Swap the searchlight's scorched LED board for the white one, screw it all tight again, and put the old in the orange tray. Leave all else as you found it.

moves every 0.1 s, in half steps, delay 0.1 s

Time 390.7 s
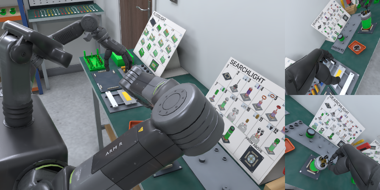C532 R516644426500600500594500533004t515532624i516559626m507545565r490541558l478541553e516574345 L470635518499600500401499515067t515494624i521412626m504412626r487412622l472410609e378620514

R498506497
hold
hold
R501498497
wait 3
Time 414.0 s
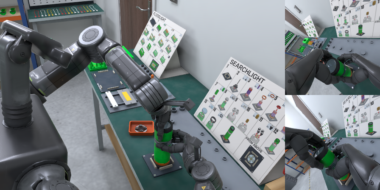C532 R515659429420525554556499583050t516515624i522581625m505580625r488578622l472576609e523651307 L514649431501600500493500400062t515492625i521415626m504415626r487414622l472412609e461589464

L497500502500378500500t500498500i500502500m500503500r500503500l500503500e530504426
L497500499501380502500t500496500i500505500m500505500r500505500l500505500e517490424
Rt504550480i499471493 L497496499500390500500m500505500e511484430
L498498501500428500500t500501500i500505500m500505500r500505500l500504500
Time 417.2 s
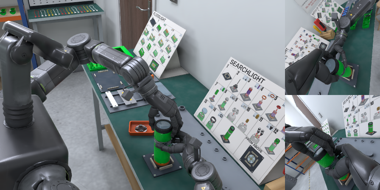C532 R515659429420525554556499583050t518515624i523581625m505579625r488578622l472576609e523652307 L514649431500600501411500546051t513487624i520419625m504421626r487429622l473427609e439604499

Rt499550480 L496498498497596502500e534584491
L496498498498602504500t503480497
R502512499 L495498499500612504500
L495498499500608504500
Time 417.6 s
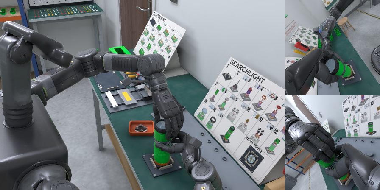C532 R515659430420525554556499583050t517515624i523581625m505579625r488578622l472576609e523652307 L514649431501600501470500595052t514487624i521419626m504421626r487429622l473427609e448621496

L495498499499590503500
L493498500499560503500t502490499i500508499m500504499
Lt500499500i500499500m500499500
Lt500501500i500498500r500499500l500499500
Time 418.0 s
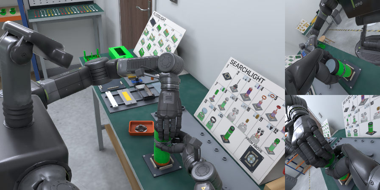C532 R515659430420525554556499583050t517515624i523581625m505579625r488578622l472576609e523652307 L514649431501600499514500599052t513488624i521420626m504422626r487429622l473427609e455623488

Li500498500m500498500r500498500l500498500
Lt501501500i500498500m500498500r500497500l500497500
L497498499501500502500t501502500i500497500m500497500r500496500l500496500
Lt502504500i500496500m500494500r500491500l500491500
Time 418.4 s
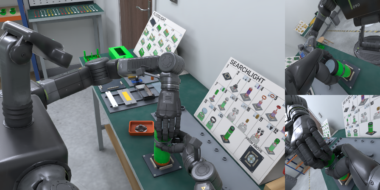C532 R515659430420525554556499583050t517515624i523581625m505579625r488578622l472576609e523652307 L514649431500600500515500599058t513491624i521417626m503418626r487426622l473424609e456623487

Li500498500m500496500r500488500l500491500
Lt501501500
Ll500496500
Ll500497500
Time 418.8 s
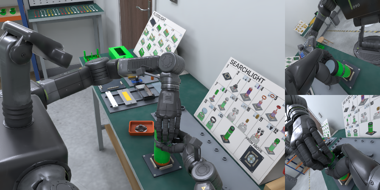C532 R515659430420525554556499583050t517515624i523581625m505580625r488578622l472576609e523652307 L514649431500600500515500599063t514493624i521414626m503414626r487414622l473414609e456622487

Lt500499500
L500498500500476500500e483494518
L501498502500432500500
Rt498550480i497470493m500484496r501493499 L498498504500396500500
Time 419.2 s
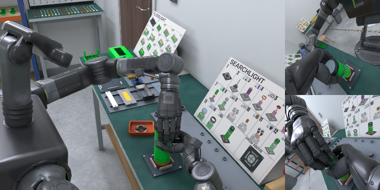C532 R516659430420525554556499583050t517515624i523581625m505579625r488578622l472576609e523652307 L514649430500600500504500600063t514492624i521414626m503414626r487414622l473412609e455622488

L497498502499384498500e431468560
L498498501499386498500e438442545
L498498501499396498500
L497498499499402498500
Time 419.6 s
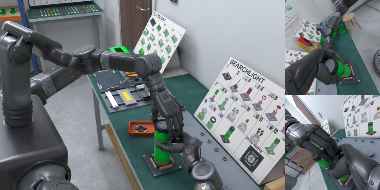C532 R515659430420525554556499583050t517515624i522581625m505579625r489578622l472576609e523651307 L514649431499600501427499568063t514492624i521414626m503414626r487414622l473412609e441612500

L497498499497404499500e489440493
L499498498497402499500e503430477
L500498500499400498500
L500500500500394500500e537436442
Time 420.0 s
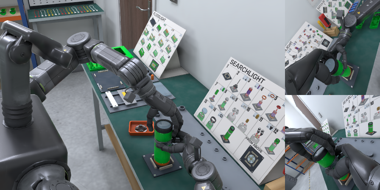C532 R515659430420525554556499583050t517515624i522581625m505579625r489578622l472576609e523652307 L514649431500600500400500508063t514492624i521414626m503414626r487414622l473412609e441600496

L500498500500386500500
L500498500500382500500
L498500501500378500500e565466402
L498500501501380502500
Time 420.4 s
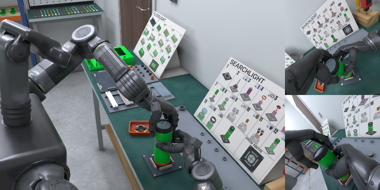C532 R515659430420525554556499583050t517515624i522581625m505580625r489578622l472576609e522651307 L514649431500600499419500441063t514492624i521414626m503414626r487414622l473412609e449592485

L497498499501380502500e552478401
L497498499501380502500e554512416
L497498499501380502500
L496502500499380503500e538516428
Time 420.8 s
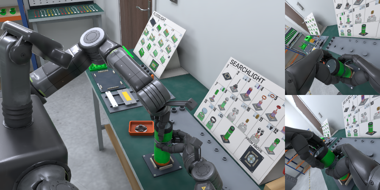C532 R515659429420525554556499583050t517515624i522581625m505580625r489578622l472576609e523651307 L514649431501600500500500400063t514492624i521414626m503414626r487414622l473412609e462592464

L496500500498380501500t501495500i500504500m501505500r500504500l500503500e520486425
L497498499500380500500r500505500l500504500e512478423
L497498499500398500500t501500500i500504500m500505500r500505500e507482435
L498498501500440500500i500505500m500505500r500505500l500503500
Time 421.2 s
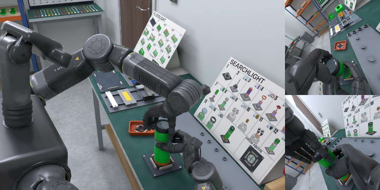C532 R515659430420525554556499583050t517515624i522581625m505580625r489578622l472576609e523651307 L513649431500600500566500425058t514491624i521418626m504418626r487418622l473416610e465589452

L499498503t501499500i500501500m500501500r500504500l500504500
Lt501487499i500505499m500502499r500504500l500506500
Lt502467495i500514498m500506498r500503500
Lt504451486i499524495m500512497
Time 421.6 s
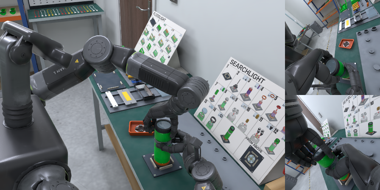C532 R515659430420525554556499583050t517515624i522581625m505580625r489578622l472576609e523651307 L514649431500600500578500437053t515489624i521420625m504422625r487423622l473422610e466588448

Lt505450483i499526494m500512497
Li499528493m501515496r500502500l500502500
Lt504456486i499527494m501514497r500503500l500503500
Lt503463490i499522496m501511498
L495500503500518500500t502471494i499517498m500509499e500500507
L495500503500564500500t501479497i499512499m500506499e495508538
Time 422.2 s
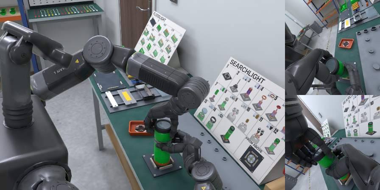C532 R515659430420525554556499583050t517515624i522581625m505580625r489578622l472576609e523651307 L514649431500600500577500437051t515487624i522420625m504422625r487427622l473425610e466588448

L495500503500604500500t501487498i499508499m500504499e492514561
L498500504500626500500t500490499i499506499m501503499e487518576
L499500503500628500500t499492499i499505499
L498498501500628500500t499488499i499508499
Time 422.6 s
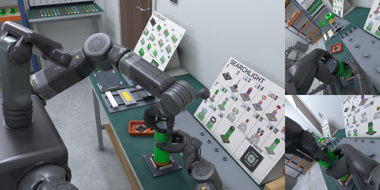C532 R515659430420525554556499583050t517515624i521581625m505580625r489578622l472576609e523651307 L514649431500600500519500402053t516489624i521420625m504422625r487427622l473425610e463590462

L497498499500630500500t500478497i500513499m500506499
L497498499500628500500t501467493i500519497m500509498
L497498499500628500500t501461490i499523496m501512498
L497498499500628500500t501464491m501512497e435524598
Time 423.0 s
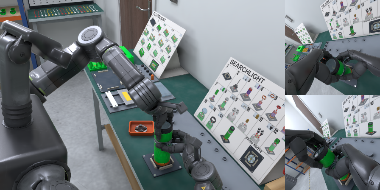C532 R515659430420525554556499583050t517515624i521581625m505580625r489578622l472576609e523651307 L514649431500600500445500416052t516487624i522419625m504422625r487427622l473425610e455589475

L497500499500624500500t500467492i499523496r500501500
L497500499500622500500t500471494i499519497m501512497
L497498499498614501500t500477496i499516498m501509498
L497498499497606499500t501482497i499514498m501508498e463552551
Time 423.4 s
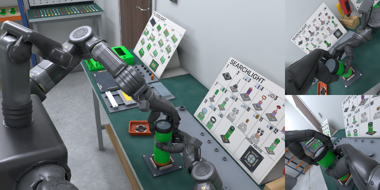C532 R515659430420525554556499583050t517515624i521581625m505580625r489578622l472576609e523651307 L514649431499600501401500487051t514486624i522419625m504421625r487428622l473425610e444596492

L497500499497600499500t501485498i499512499m501507499
L496498498498596501500t501487499i499511499m501508499
Rt504550480m499484496r499493499 L496498498498596501500t501485498i499514498m501509498e521584504
L496498498498598501500t502477496i499518497m501511497e543614486
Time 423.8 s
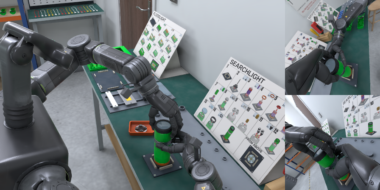C532 R515659430420525554556499583050t517515624i521581625m505579625r489578622l472576609e523652307 L514649431500600501421499561053t514487624i521418626m504420626r487428622l473425610e441611500

L496500500498606501500t503472494i499520497m501512497e555604467
L495500499500614500500i499519497
L495498499500606500500t504473495m501511498
L495498499499586503500t503475496i499517498m501510498
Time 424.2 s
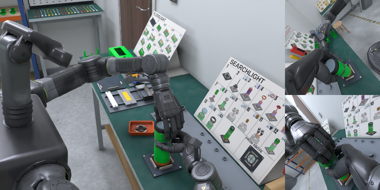C532 R515659430420525554556498583050t518515624i521581625m505579625r488578621l472576609e523652307 L514649431501600500482500598052t513487624i521420625m504421625r487428622l473425610e452625492

L495498499499556503500t502488499i499508499m501505499e533488466
Lt500499500i500499500m500499500
Lt501500500i500498500r500499500l500499500
Rt501550480 Lt500501500i500498500m500498500r500498500l500498500
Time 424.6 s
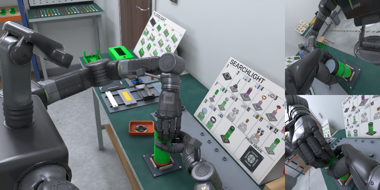C532 R515659430420525555556498583050t518515624i521581625m505579625r488578621l472576609e523652307 L514649431500600500515500599055t513489624i521419625m503420625r487428622l473425610e456624487

Lt501501500i500497500m500498500r500497500l500497500
Lt501502500i500496500m500497500r500496500l500496500
Lt502503500m500495500r500490500l500491500
Lt502502500i500499500m500496500r500489500l501493500
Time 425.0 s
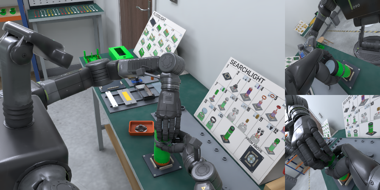C532 R515659430420525554556498583050t518515624i521581625m505579625r488578621l472576609e523652307 L514649431500600500515500599060t513492624i521415625m503417625r487424622l472421610e456624487

Lt501501500
Lt501499500m501500500l500496500
hold
hold
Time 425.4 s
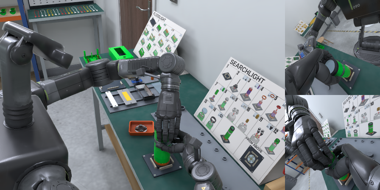C532 R515659430420525555556498583050t518515624i521581625m505579625r488578621l472576609e523652307 L514649431500600500515500599063t515493624i521415625m504414625r487414622l473413610e456624487

Rt500550480i499470493r501493499 L499498503502472499500
L499498503502426499500l500498499
L498498504500394500500e435488563
L497498502497390499500
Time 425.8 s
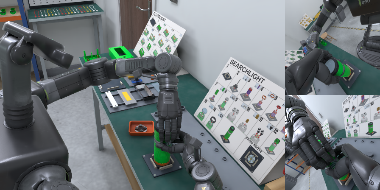C532 R515659430420525554556498583050t518515624i522581625m505579625r488578621l472576609e523652307 L514650431500600501493499600062t515492624i521415625m504415625r487414622l473412610e452624491

L498498501499390498500
L500498500499394498500l499497499
L500498500499400498500l499497499
L499498498499402498500
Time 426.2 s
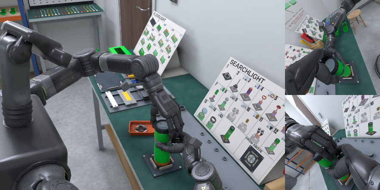C532 R515659429420525555556498583050t517515624i522581625m505579625r488578621l472576609e523652307 L514649431500600501421499561062t515492624i521415625m504415625r487414622l473413610e441615500

L497498499499400498500
L499498498499394498500
L500498500500386500500
L501498502500382500500
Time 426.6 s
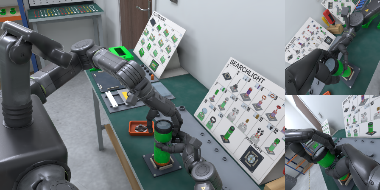C532 R515659430420525555556499583050t518515624i522581625m505579625r488578621l472576609e523652307 L514650431500600500400500494062t515492624i521415625m504415625r487414622l473413610e446606494

L498498501500380500500e564458417
Rt499550480 L497500499501380502500e556430403
L497500499501378502500e539404387
L497498499501376502500e532414383
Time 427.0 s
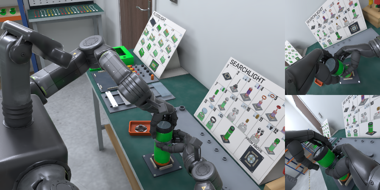C532 R516659430420525554556499583050t517515624i522581625m505579625r488578621l472576609e523651307 L514650431500600500437500422062t515492624i521415625m504415625r487414622l473413610e457593476

L498496501500378500500e540480408
L498498501500380500500
L497502502498380501500i500501500l500498499e535512430
L498500501501380502500t500495500i500505500m500505500r500505500l500502499e517486424
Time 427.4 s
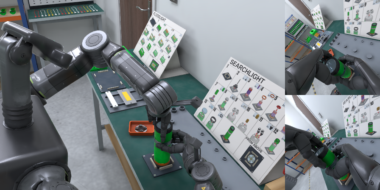C532 R515659430420525554556499583050t517515624i522581625m505579625r488578621l472576609e523652307 L514649431500600500507500400062t515492624i521415625m504415625r487414622l473413610e463592463

L497496499500382500500l499507499e512476423
L497498499500412500500t500499500i500505500m500505500r500505500l499506499e503482444
L499498503500454500500t501499500i500501500m499500500r500506500l499502499
Lt502479498i500510499m500504499l500502500
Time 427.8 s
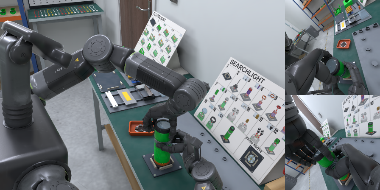C532 R516659430420525554556499583050t517515624i522581625m505580625r488578621l472576609e523651308 L513650431500600500574500433056t514490624i521419625m504419625r487419622l473420609e466588449

Lt504459491i499519497m500509498
Lt506449483i499526494m500513497
L497498502500512500500
L495500503500554500500i499528493m501514497r500504500l500504500e496508533
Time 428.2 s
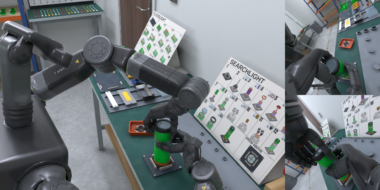C532 R516659430420525554556499583050t517515624i522581625m505580625r488578621l472576609e523651308 L514650431500600500578500438051t513487624i521420625m504422625r487423622l472421609e466588448

L495500503500598500500t505460488i499524495m501512497e494518562
Rt498549481m500484496r501493499 L496500505500624500500t504468492i499520497m501509498e486520581
L498498504499628498500t502476495i499515498m501507499e476508580
L499498503500628500500t501483498i499511499m501505500
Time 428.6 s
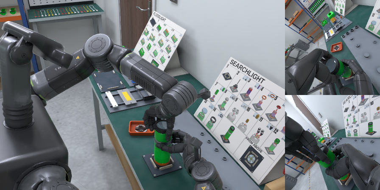C532 R515659430420525554556499583050t517515624i522581625m505580625r489578621l472576609e523651307 L513650431500600500523500403051t515487624i521420625m504422625r487427622l472425609e463591461

L501498502502628499500t500487498i499509499m501503499
L500498500500628500500t500491499i499508499m500503499
L499500498499626498500t501492499i500507499m500503499e442508594
L499498498499626498500t501487499i500511499m500505499
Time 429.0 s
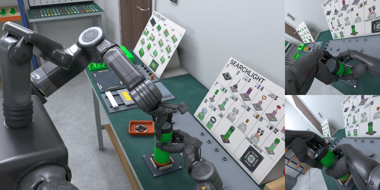C532 R515659430420525554556499583050t517515624i522581625m505579625r489578621l472576609e523652307 L514650431499600500448500415052t514487624i521419625m504421625r487427622l472425609e456590474

L498498497500626500500t502478497i500515498m501507499
L496498498498620501500t503466492i499522496m501510498e440546583
L496498498498614501500t503466492i499523496m501511498
L498498497498604501500t504468492
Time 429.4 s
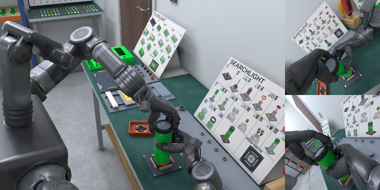C532 R515659429420525554556499583050t517515624i522581625m505579625r489578621l472576609e523651307 L514650431500600500400500494051t513486624i521418625m503420625r487427622l472425609e441599495

L498498497498598501500t504471494i500520497
L496498498498594501500t504475495i500518498m501510498
L495498496498596501500t504479496i499516498m501508498e518576506
L495498496499596503500t503483498i499514499m501507499e534586491
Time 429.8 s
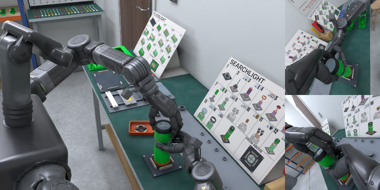C532 R515659429420525554556499583050t517515624i522581625m505579625r489578621l472576609e523651307 L514650431501600501419500558051t513485624i522418625m503420625r487427622l472425609e440611500

L495500496499602503500t503487499i499512499m501506499
L493500497499612503500t503488499i500511499m501507499
L493500497499610503500t503485498i500514498
L493500497500592504500t504480497i500516498m501508498
